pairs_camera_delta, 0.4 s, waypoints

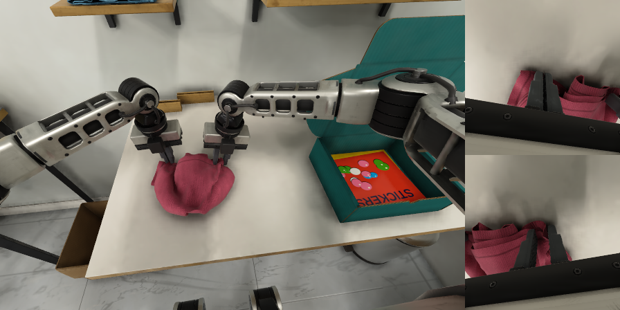R -35 15 577, -20 65 74, 97 3 23, 18. L -181 11 571, 5 63 77, 99 -13 4, 2. Base. Head -8 50. Camera 1248, 0 -64 -77

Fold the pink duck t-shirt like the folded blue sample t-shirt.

R: position x=-1 y=+1 z=+2 grip=-8 | L: position x=+0 y=+0 z=+0 grip=-2 | base forward=+0 left=+0 turn_left=+0.0
